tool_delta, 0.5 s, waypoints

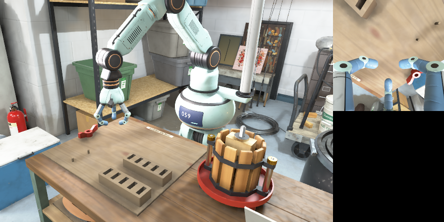R -193 434 877, 2 100 0, -93 1 36, 49, tips 0 -33 134, 28 16 134, -29 16 134. Base. Camera 549, 2 39 92, 100 -4 0

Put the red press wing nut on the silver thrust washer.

R476651566499501515500t500500499i500500500m500500500 B500500500
